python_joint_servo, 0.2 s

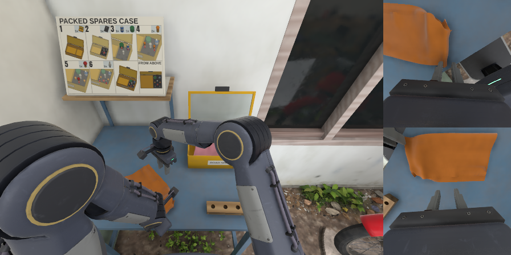R joints -36 58 2 72 -13 64 -91, 465 121 97, -7 7 -99, 69 73 0, 34. L joints -60 32 -33 145 -47 15 30, 278 127 35, 20 10 -98, -67 -71 -21, 21. Torso joints 476. Base. Head 0 41. Camera 56 -1 697, 75 0 -66, 0 -100 0
right.servo_j([-0.629, 1.009, 0.042, 1.248, -0.234, 1.124, -1.592])
right.gripper.move(0.034)
left.servo_j([-1.042, 0.552, -0.583, 2.526, -0.823, 0.266, 0.531])
left.gripper.move(0.021)
torso.move(0.476)
base.move(0.000, 0.000, 0.000)
head.move(0.001, 0.722)

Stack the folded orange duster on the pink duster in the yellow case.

right.servo_j([-0.622, 1.055, 0.044, 1.167, -0.235, 1.158, -1.605])
left.servo_j([-0.928, 0.417, -0.474, 2.498, -0.739, 0.403, 0.393])
